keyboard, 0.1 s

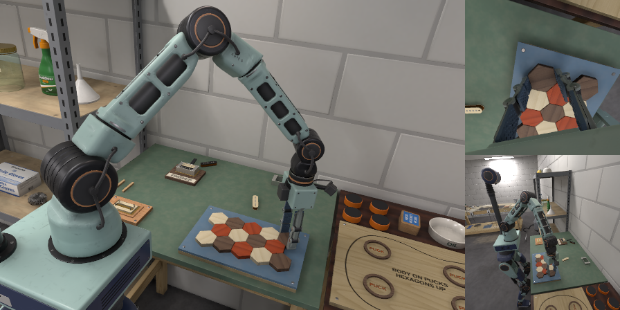R 207 624 729, -1 100 0, 17 0 -99, 51. Base. Camera 657, 4 47 88, 100 -8 0

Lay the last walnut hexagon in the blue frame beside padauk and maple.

> z10
